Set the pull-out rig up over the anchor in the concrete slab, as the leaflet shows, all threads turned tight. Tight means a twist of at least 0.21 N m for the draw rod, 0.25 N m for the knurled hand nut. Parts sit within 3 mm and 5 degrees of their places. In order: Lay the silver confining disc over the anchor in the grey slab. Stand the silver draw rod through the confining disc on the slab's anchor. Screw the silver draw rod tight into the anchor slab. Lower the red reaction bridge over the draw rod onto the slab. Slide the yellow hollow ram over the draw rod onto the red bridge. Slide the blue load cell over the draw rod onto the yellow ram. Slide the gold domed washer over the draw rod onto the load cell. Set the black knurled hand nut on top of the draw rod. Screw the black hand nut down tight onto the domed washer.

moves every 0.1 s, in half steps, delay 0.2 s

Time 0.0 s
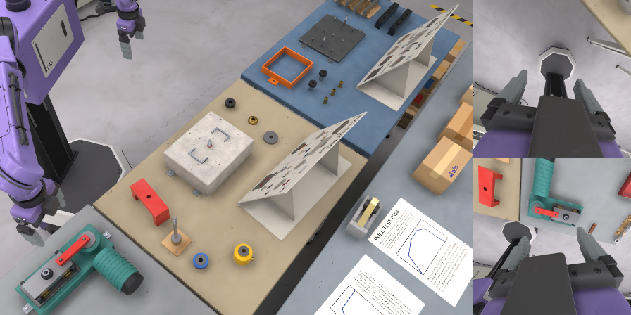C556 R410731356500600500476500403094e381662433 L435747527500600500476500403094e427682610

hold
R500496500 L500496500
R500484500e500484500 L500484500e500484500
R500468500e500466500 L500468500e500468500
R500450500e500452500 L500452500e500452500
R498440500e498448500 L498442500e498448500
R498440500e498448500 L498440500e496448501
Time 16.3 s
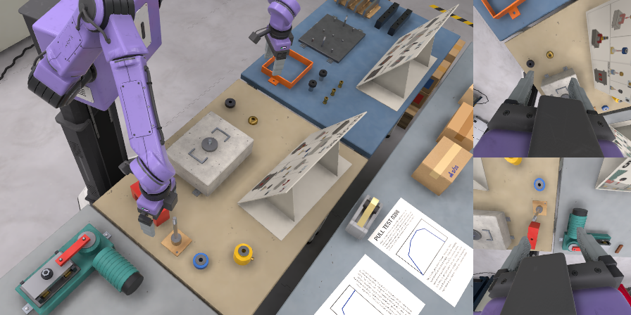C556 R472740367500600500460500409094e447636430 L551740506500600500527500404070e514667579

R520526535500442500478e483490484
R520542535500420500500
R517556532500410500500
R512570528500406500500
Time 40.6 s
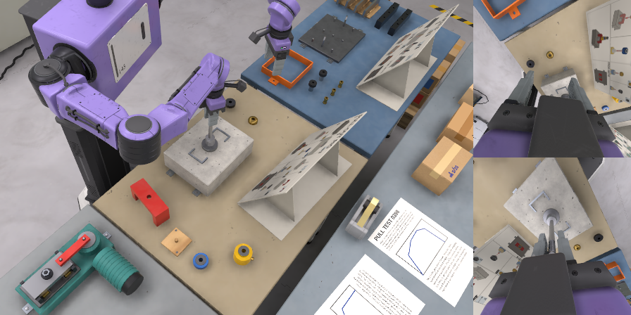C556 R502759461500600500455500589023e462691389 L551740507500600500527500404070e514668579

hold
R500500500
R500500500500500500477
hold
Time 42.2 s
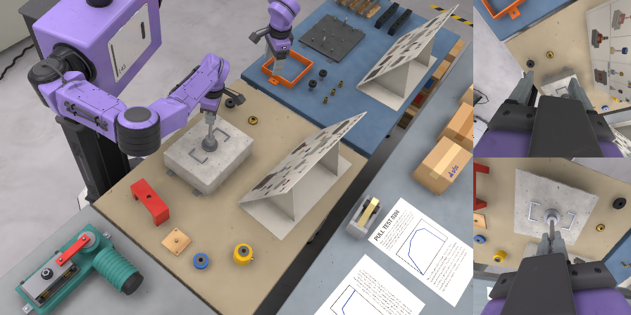C556 R502759461500600500531500595011e463683390 L551740506500600500527500404070e514667579

R498500500498622500500
R498500500498622500500e499456522
R498498500498622500500
R498498500498622500500e498456525
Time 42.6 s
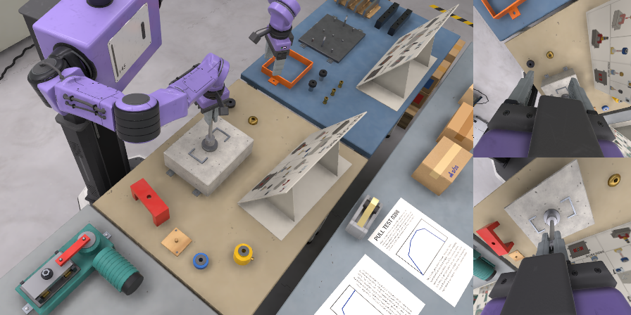C556 R503759461500600500589500546011e462675393 L552740507500600500527500404070e514667579

R498498500498620500500
R496498501498620500500
R496498501500620500500e494452537
R496498501500622502500
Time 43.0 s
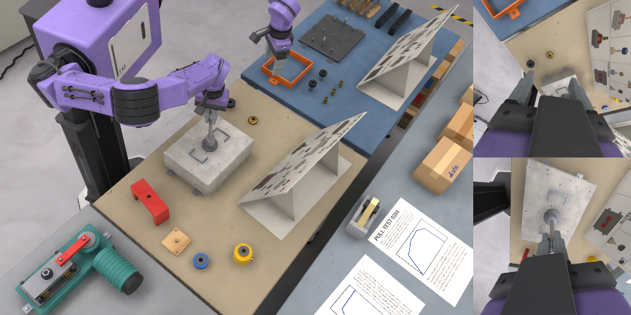C556 R503759461500600500596500470011e462667398 L552740506500600500527500404070e514667579

R496498501500622502500e492456542
R496498501500622502500
R496498501500622502500e491458548
R496498501500620502500
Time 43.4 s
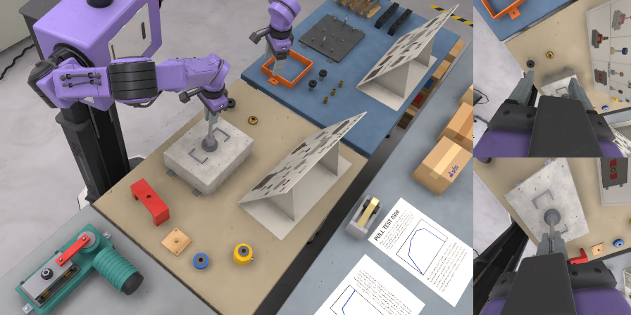C556 R503759461501600500548500412011e460658405 L552740506500600500527500404070e514668579

R496498501500620502500e490462552
R496498503500620502500
R496498503500622502500e487466559
R496498503500622500500
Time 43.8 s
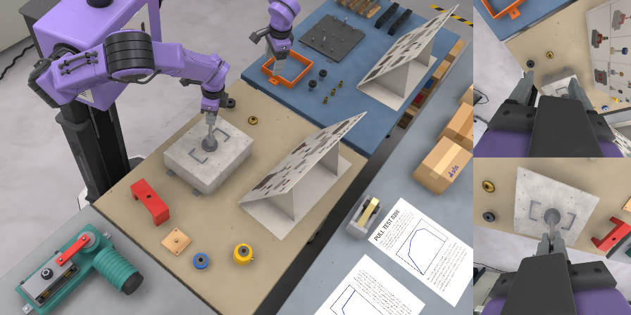C556 R503760461501600500472500404011e459650414 L552740506500600500527500404070e514667579

R496498503500622500500e485472561
R496498503498620500500
R496498503498608500500
R496496503498588500500
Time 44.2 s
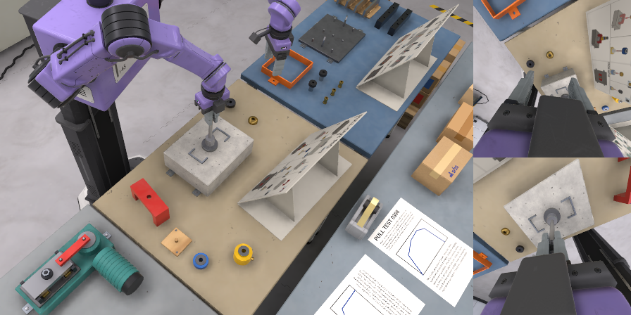C556 R503760461500600501413500451011e456644425 L552740506500600500527500404070e514667579

R498496502498560500500e491492532
R498496502498530500500
hold
hold
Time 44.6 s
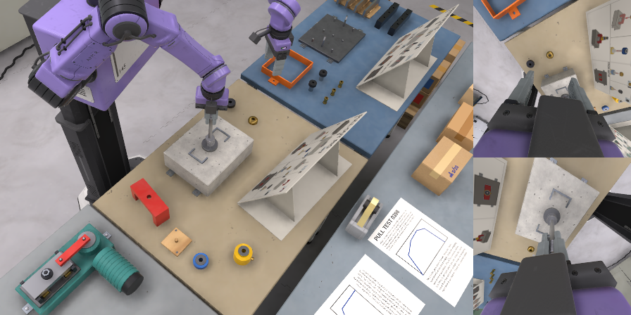C556 R503760461500600501400500508011e454641434 L552740506500600500527500404070e514667579

hold
R498496502498500500512
hold
hold
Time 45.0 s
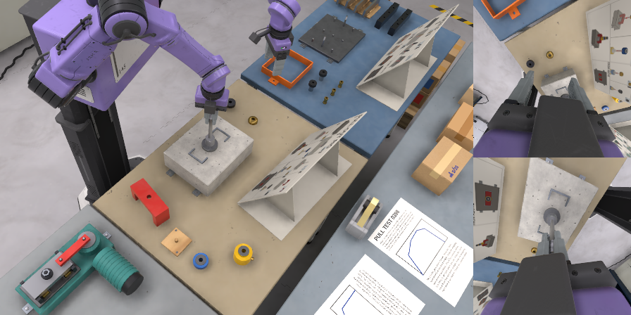C556 R503760461500600501401500513011e454641434 L552740506500600500527500404070e514667579

hold
R500500500500486500500
R500502500500466500500
R500502500500438500500
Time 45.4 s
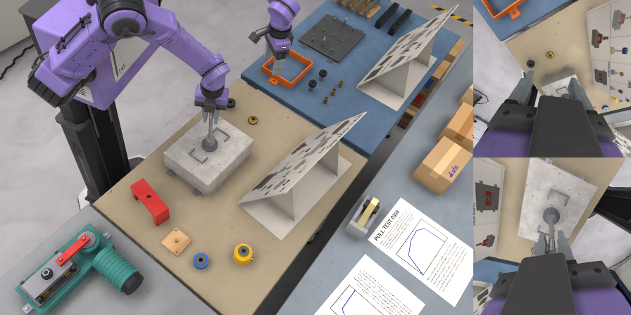C556 R502759461500600500401500513023e453641435 L551740507500600500527500404070e514667579

R498500498500410500500e513514452
R500498498500390500500
R498500500500380500500e516526435
R500500500500380500500
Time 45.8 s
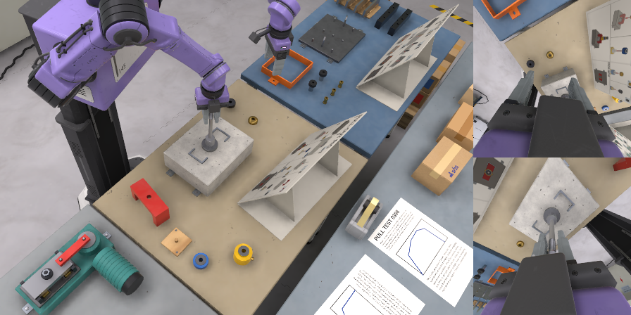C556 R502759461500600500405500470023e455642430 L551740507500600500527500404070e514667579

R500500500500380500500
R500500500500380500500e515538439
R500500500500380500500
R500500498500380500500e513544441
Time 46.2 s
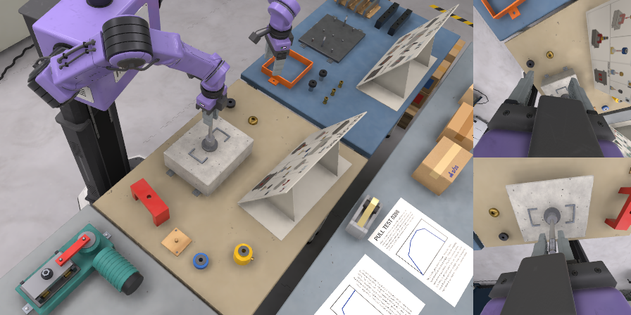C556 R502759461500600500453500412023e457647419 L551740506500600500527500404070e514667579

R500500498500380500500
R500500500500380500500e511548450
R500500500500380500500
R500500500500380500500e508550458
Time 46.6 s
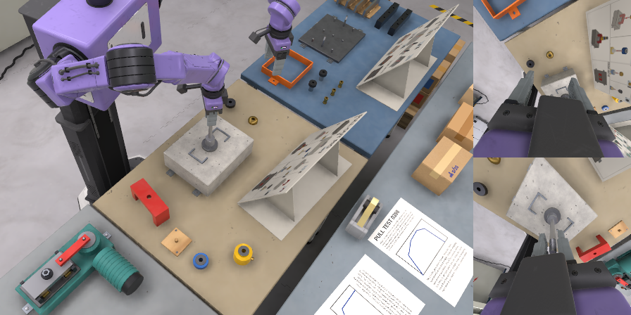C556 R502759461500600500528500404023e460655408 L551740506500600500527500404070e514667579

R498500500500378500500
R498502500500378500500e507548467
R500500500500380500500
R500500500500380500500e506548473
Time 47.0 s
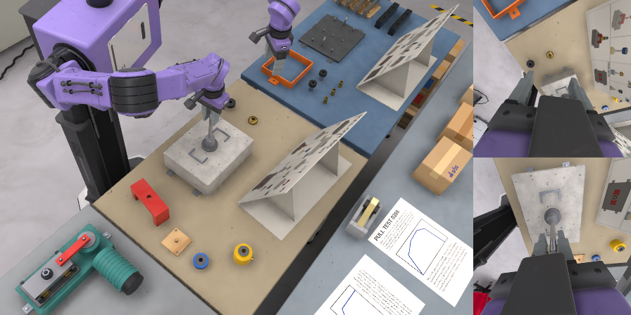C556 R502759461500600500588500452023e461664400 L551740506500600500527500404070e514668579

R500500500500380500500
R500500500500380500500e502548475
R500500500500378500500
R498500500500378500500e501548480
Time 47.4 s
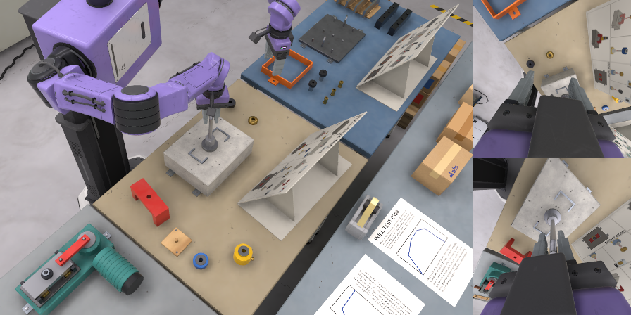C556 R502759461500600500596500527023e462672395 L551740506500600500527500404070e514667579

R498500500502378500500
R500502500502380500500
R500502500500380500500e500542488
R500500500500380500500
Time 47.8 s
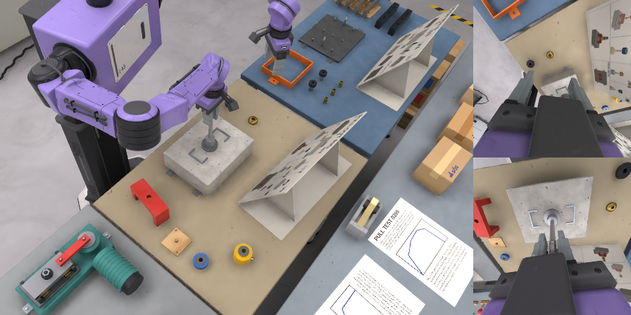C556 R502759461500600500550500587023e463681391 L551740506500600500527500404070e514667579

R500500500500380500500e498546488
R500500500502390500500
R500500500502412500500
R500500500500440500500
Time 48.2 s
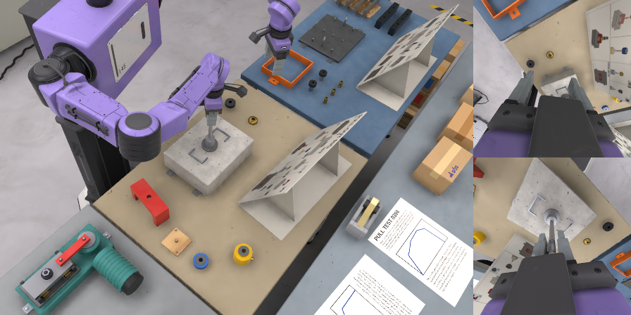C556 R502759461500600500475500597023e463688389 L551740507500600500527500404070e514667579

hold
R498500502500490500500
hold
hold
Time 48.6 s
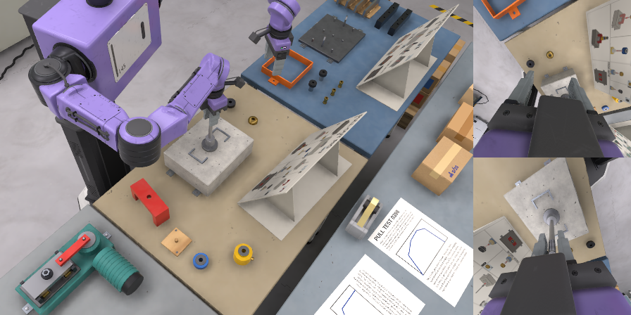C556 R502759461500600500443500583023e462692388 L551740506500600500527500404070e514667579

hold
R500500498500500500477
hold
R500500500
hold
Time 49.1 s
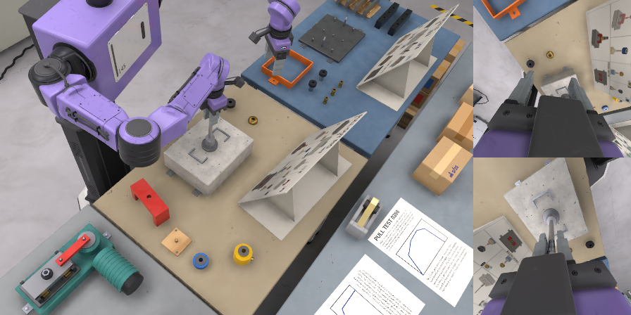C556 R503759461500600500443500582011e462692388 L551740506500600500527500404070e514667579

R498500502500512500500
R498500502500532500500e500496500
R498500502500562500500
R498500502500592500500e501474504
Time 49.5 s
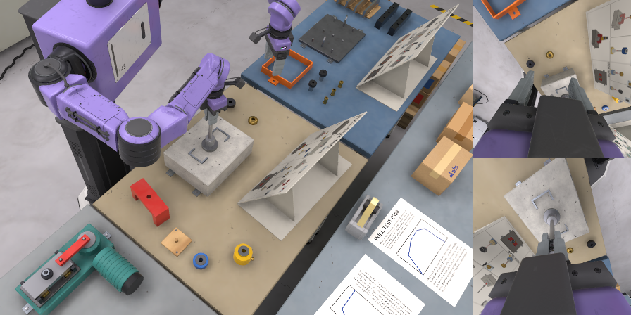C556 R503759461500600500447500585011e462692388 L551740506500600500527500404070e514667579

R498500502500612500500
R498500502500620500500e502462510
R498500502500622500500
R498500502500622500500e500460512
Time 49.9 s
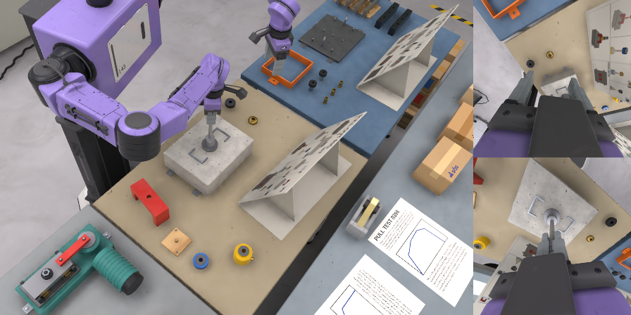C556 R503759461500600500502500600011e462687389 L551740506500600500527500404070e514667579

R498500500500622500500
R498500500498620500500e501458518
R498500500498620500500
R498500500498622500500e499458520
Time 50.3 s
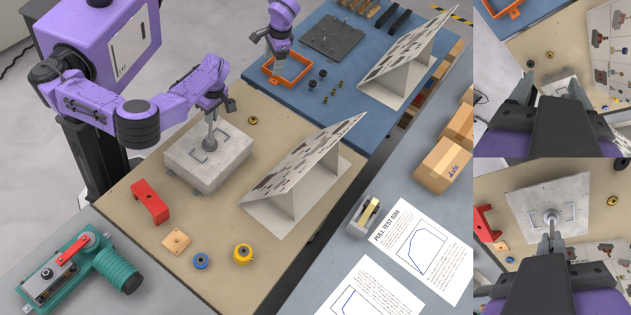C556 R503759461500600500572500570011e462680391 L552740506500600500527500404070e514668579

R498500500498622500500
R498500500500622500500
R498500500500620500500e496452529
R496500501498622500500
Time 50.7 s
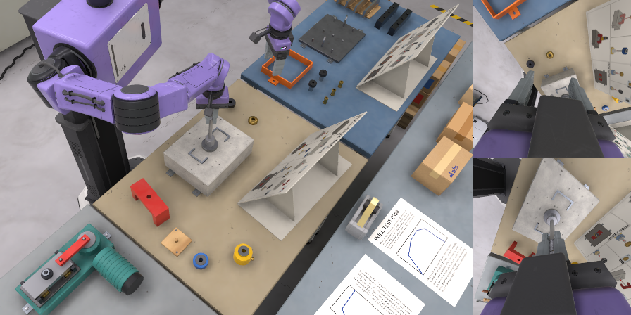C556 R503759461500600500600500499011e462672395 L552740506500600500527500404070e514668579

R496500501498622500500e497456533
R496498501498622502500
R496498501498620502500
R496498501500620502500e491454546
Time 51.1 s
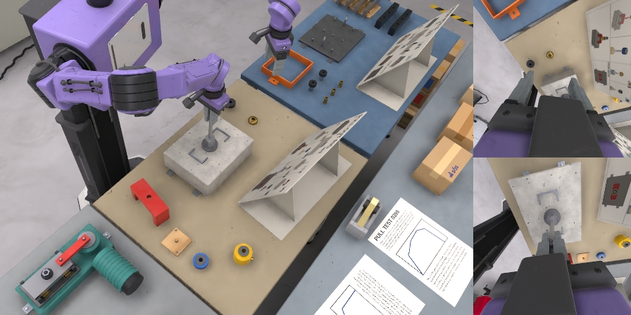C556 R503759461501600500571500429011e461663400 L552740506500600500527500404070e514667579

R496498501500622502500
R496498501500622502500e489458550
R496498501500622502500
R496498503500620500500e488462556
